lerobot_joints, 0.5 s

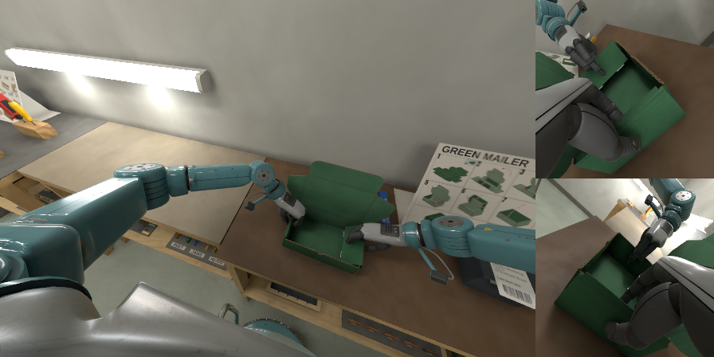R joints 95 45 -134 93 -5 26 68, 429 -158 49, 2 24 -97, 10 97 24, 17, tips 15 25 123, 15 69 125, 6 44 71. L joints 62 31 -80 86 94 -50 -53, 442 46 38, 1 -7 -100, 6 100 -7, 1, tips 15 -33 125, 17 -52 123, 7 -46 59. Torso joints 350. Base. Head 19 47. Camera 127 26 586, 65 22 -73, 32 -95 0
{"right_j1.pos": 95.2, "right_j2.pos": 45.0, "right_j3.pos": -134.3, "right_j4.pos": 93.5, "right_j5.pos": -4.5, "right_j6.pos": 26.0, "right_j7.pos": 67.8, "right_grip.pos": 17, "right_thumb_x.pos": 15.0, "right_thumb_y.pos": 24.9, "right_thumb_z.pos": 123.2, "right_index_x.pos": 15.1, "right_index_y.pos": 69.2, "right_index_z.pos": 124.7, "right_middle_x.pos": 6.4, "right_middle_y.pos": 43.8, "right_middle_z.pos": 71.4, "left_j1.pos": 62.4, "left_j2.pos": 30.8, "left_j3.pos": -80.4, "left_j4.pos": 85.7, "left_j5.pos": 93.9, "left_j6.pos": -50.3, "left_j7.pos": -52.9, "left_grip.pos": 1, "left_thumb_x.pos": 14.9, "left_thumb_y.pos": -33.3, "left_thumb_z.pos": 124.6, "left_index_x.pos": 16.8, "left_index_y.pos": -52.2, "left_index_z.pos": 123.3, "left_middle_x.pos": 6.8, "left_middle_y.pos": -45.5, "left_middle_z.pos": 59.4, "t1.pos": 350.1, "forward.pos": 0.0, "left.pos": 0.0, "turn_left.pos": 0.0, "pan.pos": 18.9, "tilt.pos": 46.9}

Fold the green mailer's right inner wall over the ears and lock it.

{"right_j1.pos": 95.3, "right_j2.pos": 45.0, "right_j3.pos": -134.4, "right_j4.pos": 93.2, "right_j5.pos": -7.9, "right_j6.pos": 25.4, "right_j7.pos": 71.2, "right_grip.pos": 1, "right_thumb_x.pos": 15.3, "right_thumb_y.pos": 27.3, "right_thumb_z.pos": 123.2, "right_index_x.pos": 16.1, "right_index_y.pos": 64.2, "right_index_z.pos": 124.7, "right_middle_x.pos": 6.3, "right_middle_y.pos": 43.7, "right_middle_z.pos": 71.4, "left_j1.pos": 61.0, "left_j2.pos": 30.0, "left_j3.pos": -80.5, "left_j4.pos": 83.6, "left_j5.pos": 94.7, "left_j6.pos": -50.0, "left_j7.pos": -54.8, "left_grip.pos": 0, "left_thumb_x.pos": 17.1, "left_thumb_y.pos": -54.0, "left_thumb_z.pos": 117.7, "left_index_x.pos": 18.3, "left_index_y.pos": -42.8, "left_index_z.pos": 119.1, "left_middle_x.pos": 6.8, "left_middle_y.pos": -44.5, "left_middle_z.pos": 62.6, "t1.pos": 348.8, "forward.pos": 0.1, "left.pos": 0.0, "turn_left.pos": 0.0, "pan.pos": 18.9, "tilt.pos": 46.9}
